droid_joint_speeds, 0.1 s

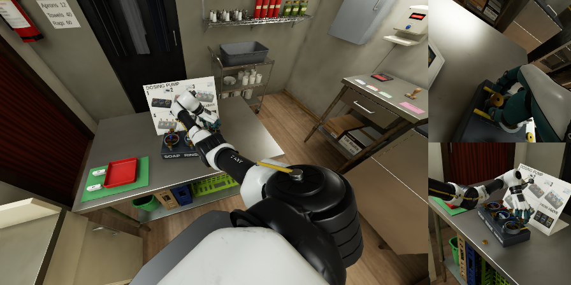R joints 50 10 40 -27 -109 114, 523 -424 105, -1 0 -100, -61 -79 0, 32, tips 15 24 125, 24 71 125, 7 70 125, -10 40 66, -21 39 60. Torso joints 444. Base. Head -40 50. Camera 52 -54 682, 49 -41 -77, -64 -77 0

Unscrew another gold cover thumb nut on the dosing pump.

[0.00, 0.00, 0.00, 0.00, 0.00, 0.00, 0.76, 0.000, 0.060, 0.000, -0.002, -0.102, 0.000, 0.000, -0.099, 0.010, 0.000, 0.000, 0.000, 0.000, 0.000, 0.000, 0.000, 0.000, 0.000, 0.00, 0.00, 0.00]
